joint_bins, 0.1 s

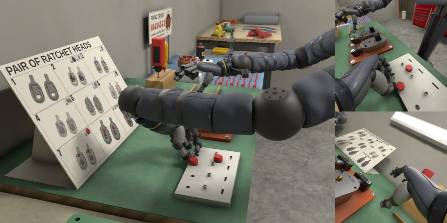R joints 39 50 -54 107 3 -19 57, 625 -138 73, 61 35 -71, 62 35 71, 87, tips 15 -4 124, 23 97 125, 6 97 125, -10 40 66, -21 39 60. L joints 68 34 -70 53 113 -106 -69, 510 241 10, -49 10 -86, 18 98 1, 6, tips 18 -32 106, 18 -62 108, 6 -43 74, -10 -41 66, -22 -39 59. Torso joints 683. Base. Camera 366 967 422, 27 -89 -37, -96 -29 0

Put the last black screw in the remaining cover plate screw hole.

128 128 128 128 128 128 128 231 128 128 128 128 128 128 128 128 128 128 128 128 128 128 128 128 128 128 128 128 128 128 14 128 126 127 128 130 128 128 128 128 128 128 128 128 128 128 128 128 128 128
